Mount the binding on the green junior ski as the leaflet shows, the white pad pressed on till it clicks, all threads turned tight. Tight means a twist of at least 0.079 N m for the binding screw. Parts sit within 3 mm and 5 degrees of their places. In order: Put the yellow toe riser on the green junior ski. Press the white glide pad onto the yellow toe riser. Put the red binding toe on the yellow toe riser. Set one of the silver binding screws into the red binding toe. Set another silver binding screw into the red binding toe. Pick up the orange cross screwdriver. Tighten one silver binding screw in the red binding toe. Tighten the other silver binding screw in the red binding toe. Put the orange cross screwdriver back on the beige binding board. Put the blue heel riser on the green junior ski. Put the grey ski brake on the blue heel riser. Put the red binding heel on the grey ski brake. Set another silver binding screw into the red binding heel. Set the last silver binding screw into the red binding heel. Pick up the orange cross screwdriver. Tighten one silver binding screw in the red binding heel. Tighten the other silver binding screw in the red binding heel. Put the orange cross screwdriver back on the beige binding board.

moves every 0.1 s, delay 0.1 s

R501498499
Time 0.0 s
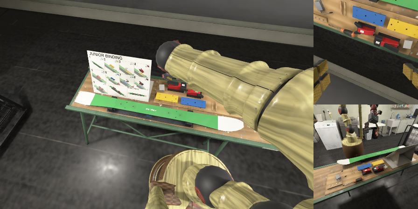C563 R532626354534582546407538501132e551528236

B498503500
B493509500
B486518500
R498498496 B481526500
B477532500
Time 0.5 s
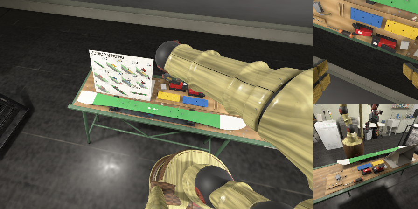C563 R531626353534582545407537501132e551528235

B474535500
B474534500
B477531500
B482525500
B488516500
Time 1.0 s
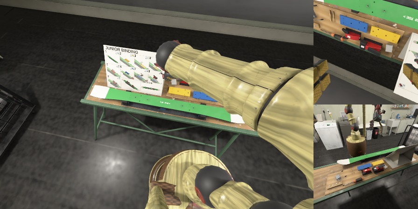C563 R532625354534582546408538501132e553528237

B495507500
hold
hold
hold
hold
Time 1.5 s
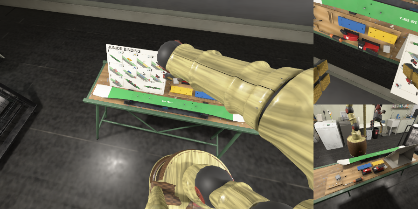C563 R532626354534582546407538501132e551528236

hold
hold
hold
hold
hold
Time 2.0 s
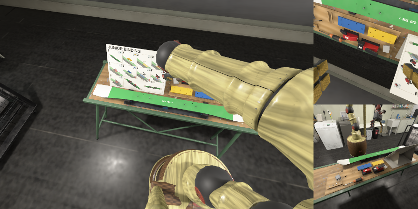C563 R532626354534582546407538501132e551528236

hold
R502501503500504503460
R504505508500510506460
R507511515501516510460
R509516520501522513500
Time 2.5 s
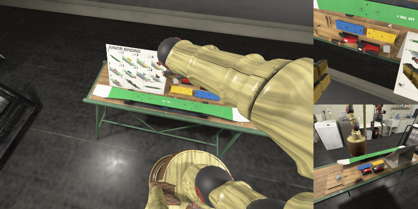C563 R533627357533584542406532510132e549528239

R511520524502527515500
R512523527502530517460
R514526527502531517460
R515528527502532516460
R515531526502532516465
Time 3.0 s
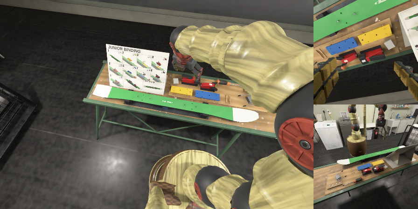C563 R538639369526592529416507554107e544530258

R515534525501533515500
R516538524500533514500
R516542522500533514500
R516547519499533513500
R515551515498532512500
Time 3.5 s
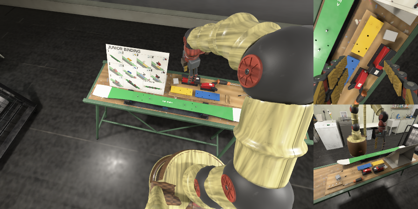C563 R547662384512598515471489595072e545538282

R512554510497528509500
R509554504496524507500
R505548498495517506500
R503539495496511504500
R501526494497506502500
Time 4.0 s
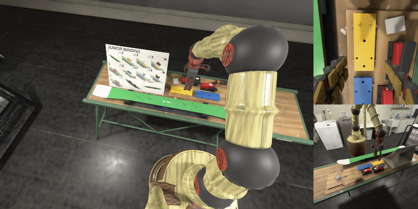C563 R551690388501600503516497599072e549552303

R500515495498503501500
R500506497
R501502497
R501499498500500500500
hold
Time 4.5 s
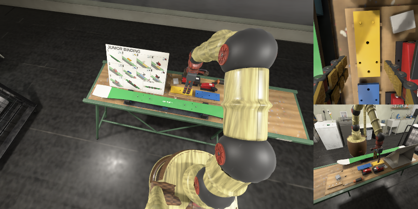C563 R551697386500600500520500598072e550556308

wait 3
R501497499
R502497498
R502497498
R501498498
hold
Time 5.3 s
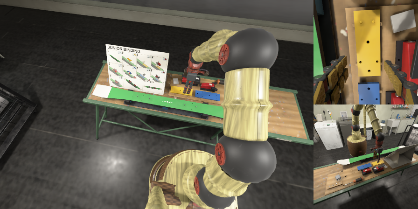C563 R551696386500600500520500598072e550556308

hold
R501506501
R501514503
R502522503501500500500
R502524502
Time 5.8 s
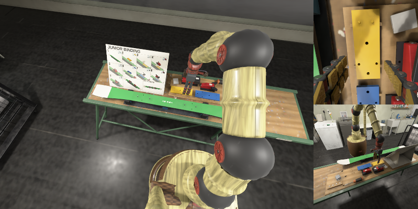C563 R551700388500600500520500598072e550558311

R501520500
R501513499
hold
R501500498
hold
